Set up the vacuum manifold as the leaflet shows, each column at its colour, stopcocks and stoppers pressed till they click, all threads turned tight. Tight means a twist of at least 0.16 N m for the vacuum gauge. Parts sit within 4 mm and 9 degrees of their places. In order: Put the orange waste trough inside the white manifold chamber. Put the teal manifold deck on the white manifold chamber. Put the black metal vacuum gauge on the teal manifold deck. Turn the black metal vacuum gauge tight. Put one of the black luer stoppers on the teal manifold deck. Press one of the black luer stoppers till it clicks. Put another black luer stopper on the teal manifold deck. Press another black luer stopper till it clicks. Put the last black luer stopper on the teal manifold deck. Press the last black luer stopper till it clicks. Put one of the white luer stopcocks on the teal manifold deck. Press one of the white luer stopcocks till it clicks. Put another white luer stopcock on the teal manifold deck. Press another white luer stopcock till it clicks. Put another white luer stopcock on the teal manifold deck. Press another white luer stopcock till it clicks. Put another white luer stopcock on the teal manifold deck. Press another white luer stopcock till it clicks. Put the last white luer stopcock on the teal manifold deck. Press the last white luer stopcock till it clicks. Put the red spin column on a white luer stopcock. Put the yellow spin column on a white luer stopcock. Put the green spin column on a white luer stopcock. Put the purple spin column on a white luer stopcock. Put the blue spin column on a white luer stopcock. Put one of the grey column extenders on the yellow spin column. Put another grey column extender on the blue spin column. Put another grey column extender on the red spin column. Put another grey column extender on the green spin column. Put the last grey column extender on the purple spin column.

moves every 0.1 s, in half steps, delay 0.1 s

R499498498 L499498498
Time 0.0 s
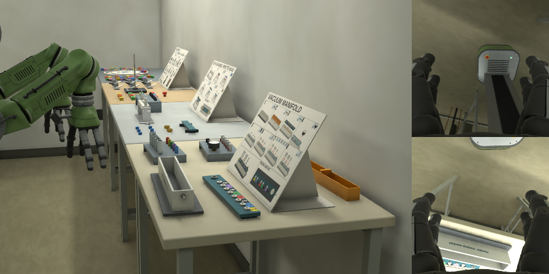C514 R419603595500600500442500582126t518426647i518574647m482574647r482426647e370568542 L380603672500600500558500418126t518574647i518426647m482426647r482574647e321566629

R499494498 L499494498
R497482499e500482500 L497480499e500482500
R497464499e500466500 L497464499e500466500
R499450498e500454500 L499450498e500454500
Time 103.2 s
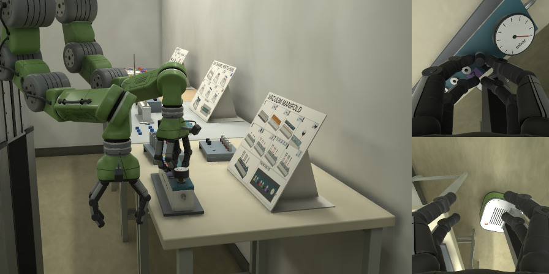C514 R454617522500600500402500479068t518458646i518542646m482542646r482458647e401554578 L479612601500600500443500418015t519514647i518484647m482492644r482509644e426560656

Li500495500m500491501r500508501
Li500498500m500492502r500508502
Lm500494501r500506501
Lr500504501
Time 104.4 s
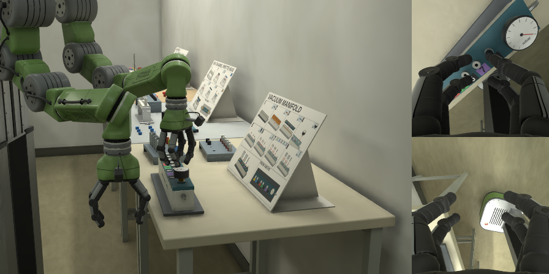C514 R454617522500600500402500479068t518458646i518542646m482542646r482458647e401554578 L482607605500600500443500418024t519520647i518480647m482480646r482519646e427558658

L499510503
L496512500
L496520500
L495528503t500502500
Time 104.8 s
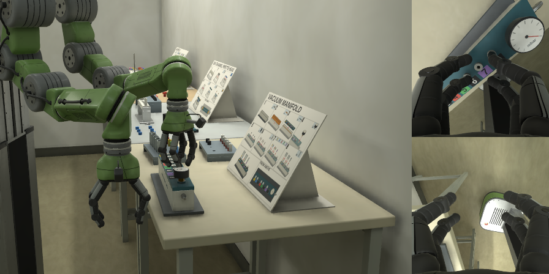C514 R454617522500600500402500479068t518458646i518542646m482542646r482458647e401554578 L482608605501600500443500418022t519518646i518480647m482480646r482519646e427558658

L496532505
L497536507t500505502
L498538508t500507503
L499540510t500509505
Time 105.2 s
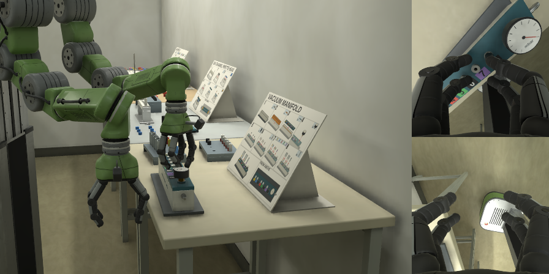C514 R454616523500600500402500479068t518458646i518542646m482542646r482458647e401554578 L482610604502600497443499418018t518515643i518480647m482480646r482519646e427559658

L499540510t501510506
Lt501512507
Lt501513507
Lt502515508
L500538512t502516508
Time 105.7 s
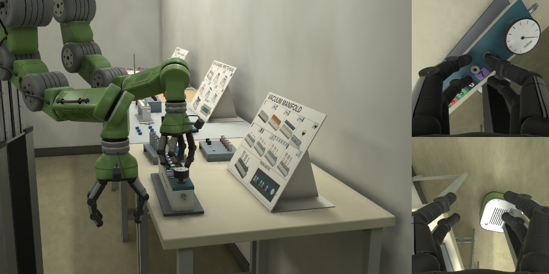C514 R453616523500600500402500479068t518458646i518542646m482542646r482458647e401554578 L482610603502600496443498418018t518514643i518480647m482480646r482519646e427560658

L499526510t502517508
L499512510t502517507
L497486507t502517506
L497464502t502516505
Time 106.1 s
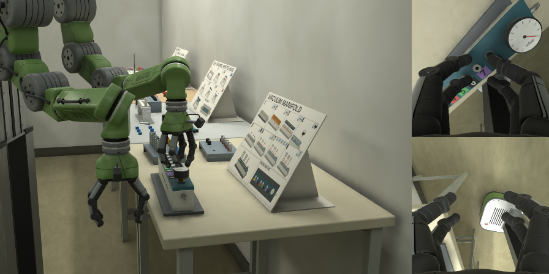C514 R454616523500600500402500479068t518458646i518542646m482542646r482458647e401555578 L482609605502600497443499418022t518518647i518480647m482480646r482519646e427559659

L497466499t500505501
Lt499491497
Lt498488496
L496496505t499490496
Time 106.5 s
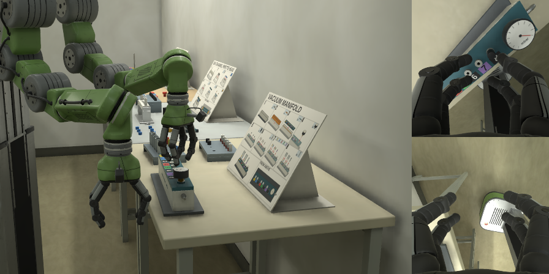C514 R454617522500600500402500479068t518458646i518542646m482542646r482458647e401554578 L482604604500600500443500418034t520530650i518480647m482480646r482519646e427556658

hold
L500500504500498500500
L502502520500492500500
L503502540500486500500
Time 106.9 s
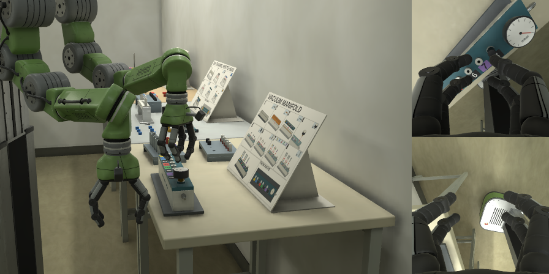C514 R454617523500600500402500479068t518458646i518542646m482542646r482458647e401554578 L482603605500600500443500418024t518520647i518480647m482480646r482519646e427556658

L504502565500478500500
L506504585500470500500
L509506597500466500500
L512506602500462500500
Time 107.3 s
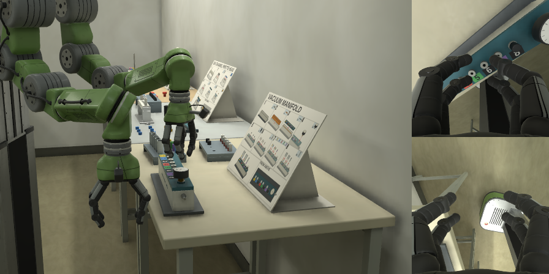C514 R454617522500600500402500479068t518458646i518542646m482542646r482458647e401554578 L483604617500600500457500410024t518520646i518480647m482480646r482519646e425559665

L513506604500462500500
L513506604501462502500
L513506604503462501500
L513508604503462501500
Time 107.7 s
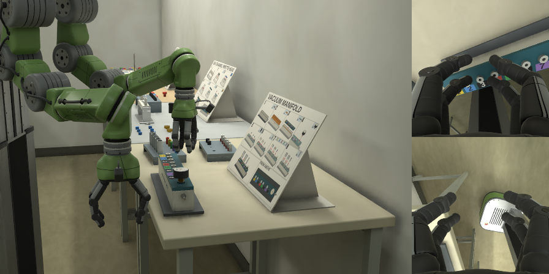C514 R454617523500600500402500479068t518458646i518542646m482542646r482458647e401554578 L486606639500600499484499401024t518520646i518480647m482480646r482519646e421563676

L514506606502462499500
L514506606502462499500
L515506603503462501500
L515508603501462502500
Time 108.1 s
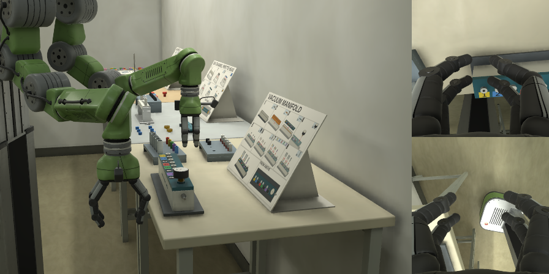C514 R454617522500600500402500479068t518458646i518542646m482542646r482458647e401554578 L489607662500600500513499401024t518520646i518480647m482480646r482519646e418565684

L516508605500462500500
L516506605502462499500
L516504605502462499500
L516506605502462499500
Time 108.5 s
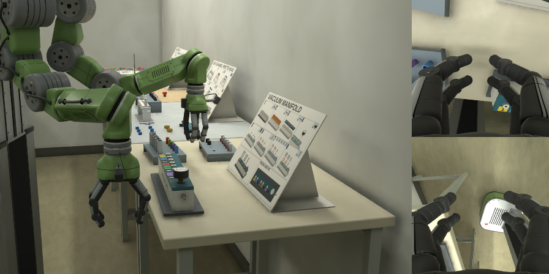C514 R454617523500600500402500479068t518458646i518542646m482542646r482458647e401554578 L493609684500600499541499409024t518520646i518480647m482480646r482519646e418566690

L518506604503462501500
L518506604503462501500
L518508604502462499500
L518510604502462499500
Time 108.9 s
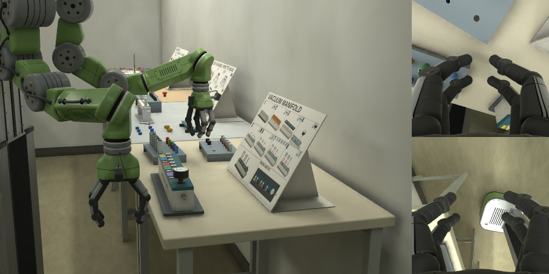C514 R454617523500600500402500479068t518458646i518542646m482542646r482458647e401554578 L496610707499600500565500424024t518520646i518480647m482480646r482519646e423566696

L518512604502464499500
L518514596502466499500
L512524574502472499500
L509534550502482499500
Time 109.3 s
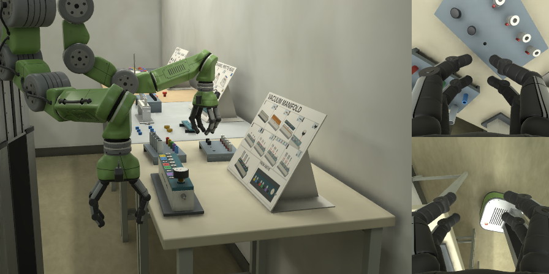C514 R454617523500600500402500479068t518458646i518542646m482542646r482458647e401554578 L500613729499600500583500445024t518520646i518480647m482480646r482519646e429565704

L503530524502492499500
L499520505
hold
hold
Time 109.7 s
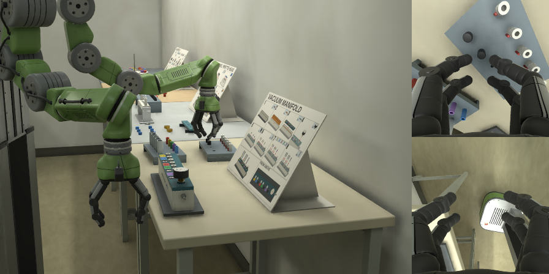C514 R454616523500600500402500479068t518458646i518542646m482542646r482458647e401554578 L501619736499600500588501452024t518520646i518480647m482480646r482519646e431566707

hold
L500500500
hold
L498502501
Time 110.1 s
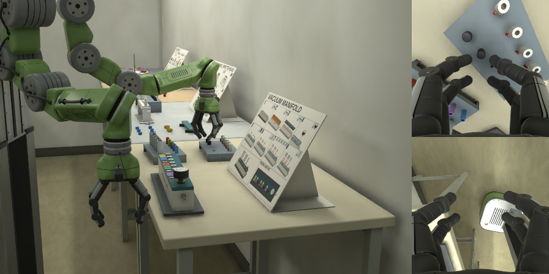C514 R454617523500600500402500479068t518458646i518542646m482542646r482458647e401554578 L502620736500600500588500452024t518520646i518480647m482480646r482519646e431566707

L497510499
L497518499
L497522499
L498522501
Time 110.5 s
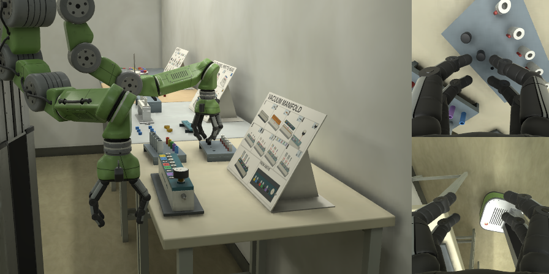C514 R454617523500600500402500479068t518458646i518542646m482542646r482458647e401554578 L502622736500600500588501452024t518520646i518480647m482480646r482519646e431567707

L498518501
L498512501
hold
L497500499
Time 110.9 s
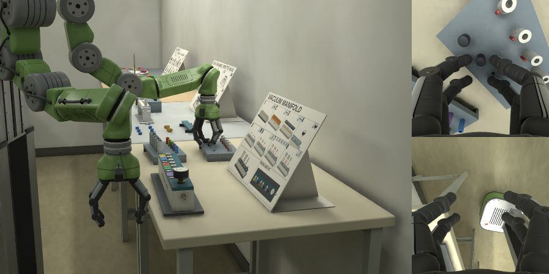C514 R454617523500600500402500479068t518458646i518542646m482542646r482458647e401554578 L502626736500600500588501452024t518520646i518480647m482480646r482519646e430568707

hold
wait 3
L499498498
hold
hold
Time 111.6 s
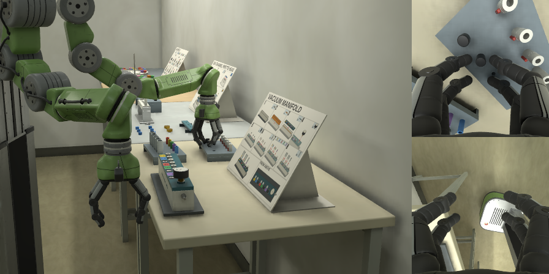C514 R454617523500600500402500479068t518458646i518542646m482542646r482458647e401554578 L502626735500600500588500452024t518520646i518480647m482480646r482519646e430568706

hold
Lt500495500i500505500m500505500r500496500
Lm500510500r500491500
Li500505500m500506500r500496500
Lt500495500i500505500m500504500r500496500
Lt500495500i500505500m500503500r500497500
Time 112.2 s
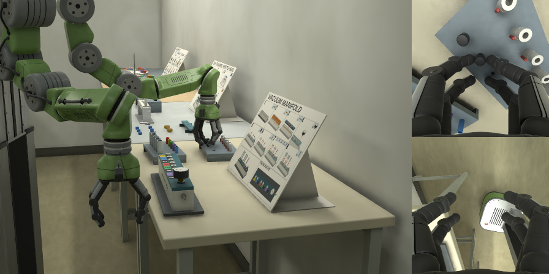C514 R454617523500600500402500479068t518458646i518542646m482542646r482458647e401554578 L502626735500600500588500452015t518515646i518484647m482487646r482514646e430568706

Lt500498499i500504499m500504499r500496499
Lt500496498i500509496m500508497r500492497
Lt500495497m500507497r500493497
L497496499t500493497i500510496m500507497r500493497
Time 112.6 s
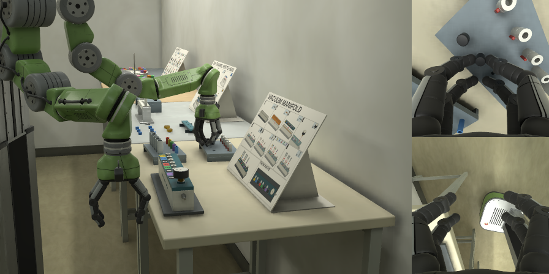C514 R454617523500600500402500479068t518458646i518542646m482542646r482458647e401554578 L502626735500600500588500452012t518514647i518486647m482491645r482510645e430568706

L497490499i500509497r500496499
L498480501m500504499
L498470501
L496462489
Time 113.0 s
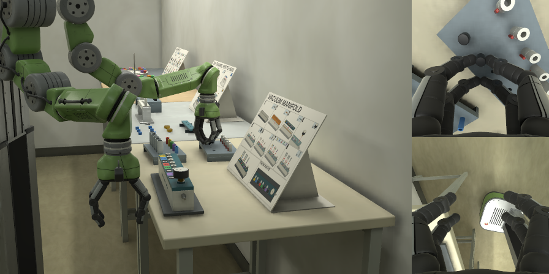C514 R454617523500600500402500479068t518458646i518542646m482542646r482458647e401554578 L502624735500600500588500452010t518513646i518487646m482494644r482507644e430568706

L492458467
L487460443500504500500
L480472416500506500500
L476480400498506501500
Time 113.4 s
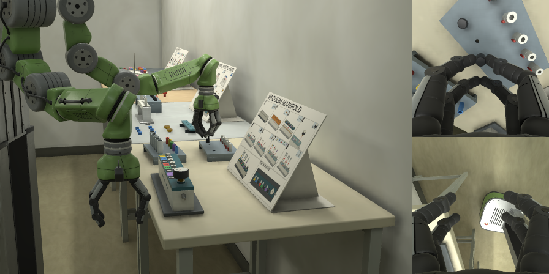C514 R454616523500600500402500479068t518458646i518542646m482542646r482458647e401554578 L500616729500600501587500451010t518513646i518487646m482494645r482507645e428567704

L474484394498506501500
L476486393498508501500
L477486395498508501500
L477486395498506501500
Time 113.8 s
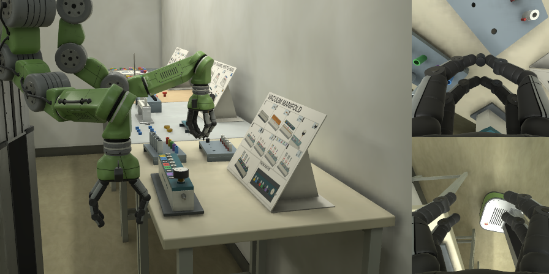C514 R454617523500600500402500479068t518458646i518542646m482542646r482458647e401554578 L496612706500600501584500446010t518513646i518487646m482494645r482507645e421568695

L475486396498506501500
L475484396500506500500
L475484396500506500500
L475484396498508501500
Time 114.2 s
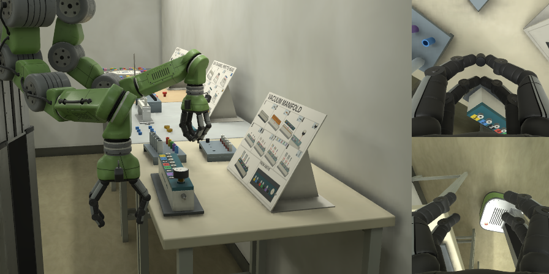C514 R454617523500600500402500479068t518458646i518542646m482542646r482458647e401554578 L491609683500600501582500443010t518513646i518487646m482494645r482507645e417568689

L475486396498508501500
L475486396498506501500e502486473
L475486396498506501500e508484470
Re500500500 L476484398497508499500e507480468
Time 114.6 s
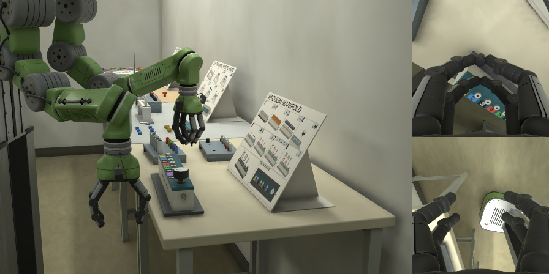C514 R454617523500600500402500479068t518458646i518542646m482542646r482458647e401554578 L486606660500600501579501438010t518513646i518487646m482494645r482507645e416566683

L476486398497508499500
L476484398498506501500
L475484396498506501500
L476484398497506499500
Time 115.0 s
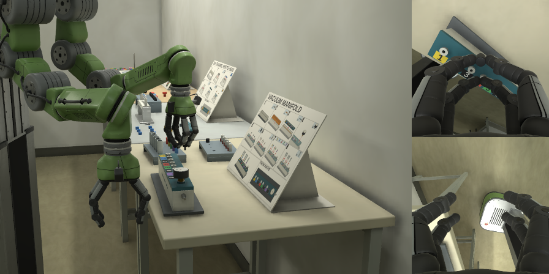C514 R454617522500600500402500479068t518458646i518542646m482542646r482458647e401554578 L482603638500600501575501434010t518513646i518487646m482494645r482507645e419563676

L477486399497508499500
L479496415
L484514438498504501500
L490522464
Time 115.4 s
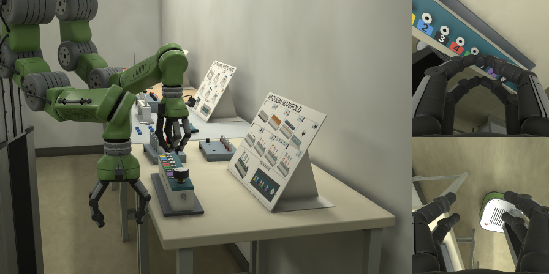C514 R454617522500600500402500479068t518458646i518542646m482542646r482458647e401554578 L477601616500600501572501431010t518513646i518487646m482494645r482507645e422560665

L496516489
L498510501
L498508504
hold
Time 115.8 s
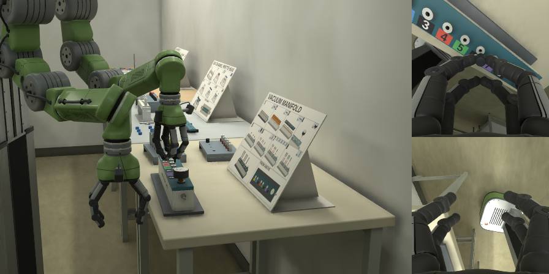C514 R454617522500600500402500479068t518458646i518542646m482542646r482458647e401554578 L476605611499600501571501430010t518513646i518487646m482494645r482507645e423562663

hold
hold
L499506503
L499514503
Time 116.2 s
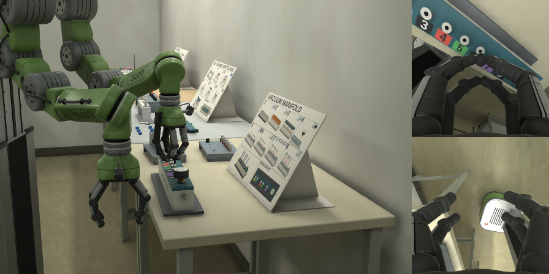C514 R454617522500600500402500479068t518458646i518542646m482542646r482458647e401554578 L476606611500600500571501430010t518513646i518487646m482494645r482507645e423562663

L499516503
L498512504
L498510504
L498510501
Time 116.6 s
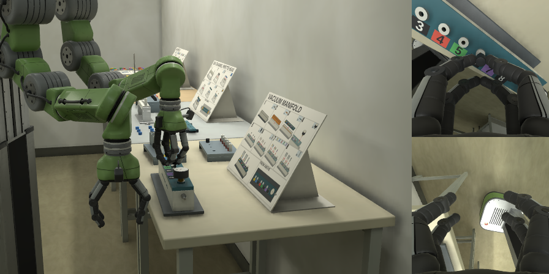C514 R454617522500600500402500479068t518458646i518542646m482542646r482458647e401554578 L476609611499600500571501430010t518513646i518487646m482494645r482507645e422564663

L498512501
L498514501
L499510503499500498500
hold
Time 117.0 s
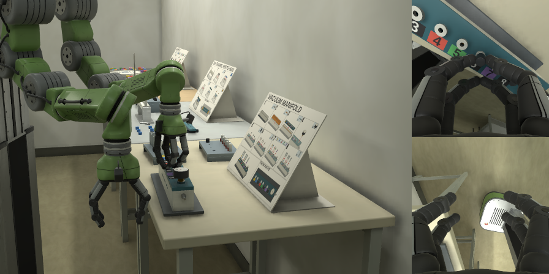C514 R454617522500600500402500479068t518458646i518542646m482542646r482458647e401554578 L476612611500600500571501430010t518513646i518487646m482494645r482507645e422565663

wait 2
Lt500497499i500505498m500502499r500498499
Lt500501500i500501500m500501500r500499500
Li500499500m500499500r500501500
Lt500502500i500498500m500498500r500502500
Lt500502500i500498500m500497500r500503500
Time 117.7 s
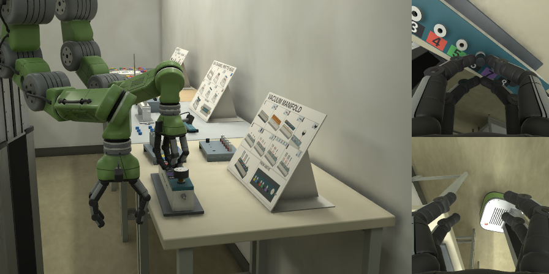C514 R454617522500600500402500479068t518458646i518542646m482542646r482458647e401554578 L476612611500600500571500430013t518515646i518486647m482493645r482507645e422565663

Lt500503500i500497500m500497500r500503500
Lt500505500i500495500m500491501r500509501
Lt500503500i500496500m500490501r500509501
Lm500491501r500508501
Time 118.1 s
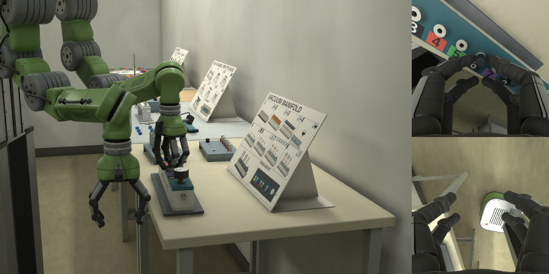C514 R454617522500600500402500479068t518458646i518542646m482542646r482458647e401554578 L476613611500600500571500430019t518518646i518483647m482489645r482511645e422565663

Lm500495501
L498492501r500502501
L498482501
L496476505m500499500
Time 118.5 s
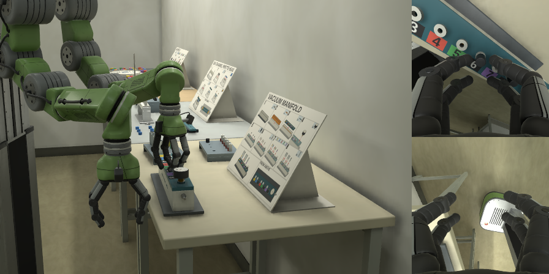C514 R454617522500600500402500479068t518458646i518542646m482542646r482458647e401554578 L476612611500600500571500430023t518520646i518480647m482481646r482519646e422565663

L492476507r500501500
L487480513
L480488521
L480498521
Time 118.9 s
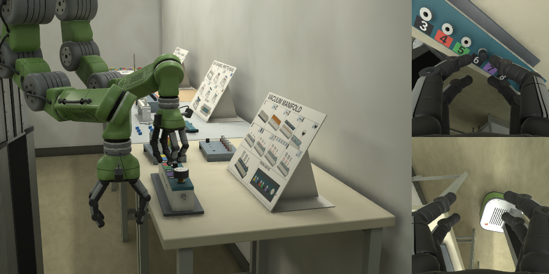C514 R454617522500600500402500479068t518458646i518542646m482542646r482458647e401554578 L475607612500600500571500430023t518520646i518480647m482480646r482520647e421564664

L489506513
L496510505
L498512501
L500512500
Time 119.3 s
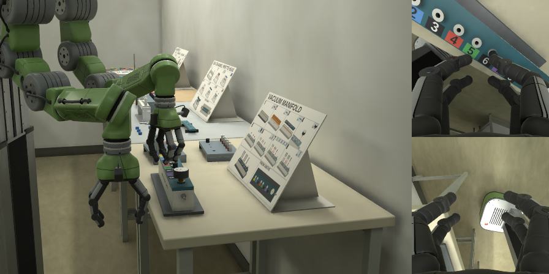C514 R454617523500600500402500479068t518458646i518542646m482542646r482458647e401554578 L473608615500600500571500430023t518520646i518480647m482480646r482520646e419565666

L498520501t500502501
L498526504
L496530505t500506503
L494532506t500507504
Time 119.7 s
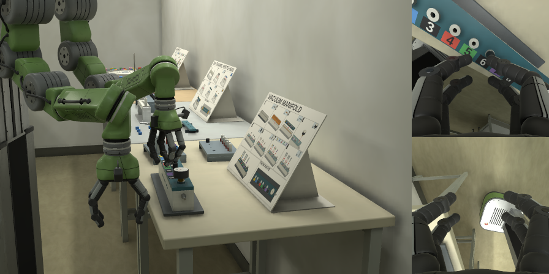C514 R454617522500600500402500479068t518458646i518542646m482542646r482458647e401554578 L473609614502600499571498430019t519515644i518480647m482480646r482520646e419566666

L492534507t500509505
L492536507t500511506
Lt500513506
Lt500515507
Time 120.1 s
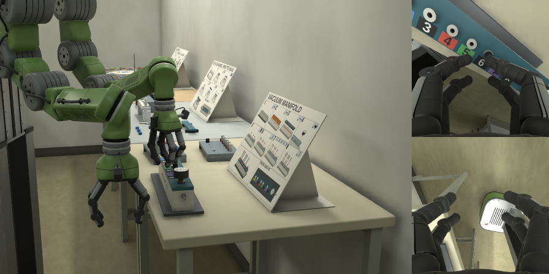C514 R454617523500600500402500479068t518458646i518542646m482542646r482458647e401554578 L474610613504600499571497430017t518513643i518480647m482480646r482520646e419566666

L492534510t500517508
Lt500518508
L492528510t500519508
L492518507t500521507
L494502506t500521507
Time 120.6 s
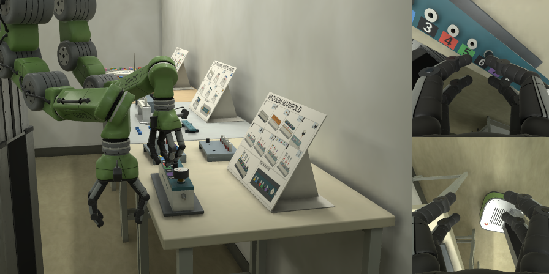C514 R454616523500600500402500479068t518458646i518542646m482542646r482458647e401554578 L473609614504600499572497430018t518515645i518480647m482480646r482520646e418566666

L498480504t500520506
L503462512t500518504
L506456534t500496498
L509470562t500487496
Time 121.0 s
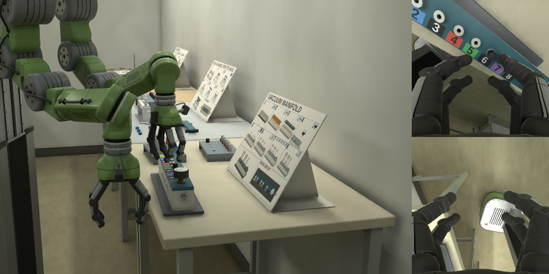C514 R454617522500600500402500479068t518458646i518542646m482542646r482458647e401554578 L473605615501600500571500430039t518535651i518480647m482480646r482520646e419564666

L512490586t500486496
L516504600t500491497
L520510604
L522512603
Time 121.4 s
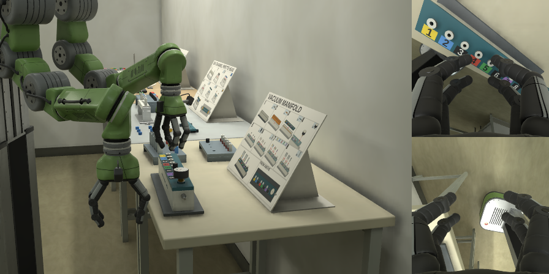C514 R454616523500600500402500479068t518458646i518542646m482542646r482458647e401554578 L476602632500600500571500430025t518522647i518480647m482480646r482520646e416563675

L521512602
L519510603
L519510603
L519510603
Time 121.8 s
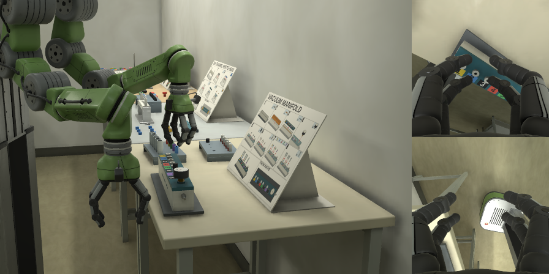C514 R454617522500600500402500479068t518458646i518542646m482542646r482458647e401554578 L481604654500600499571500430024t518520646i518480647m482480646r482520646e413564683

L520510604
L520510604
L520510604
L519510603
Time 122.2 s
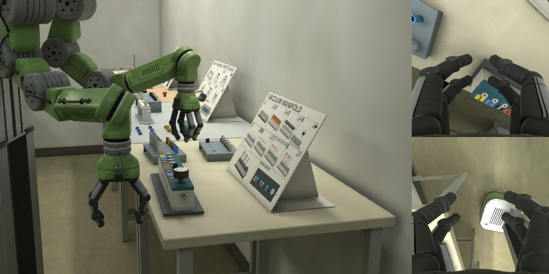C514 R454617523500600500402500479068t518458646i518542646m482542646r482458647e401554578 L485606676500600499571500430024t518520646i518480647m482480646r482520646e412564688

L521510602
L521510602
L519510603
L519510603
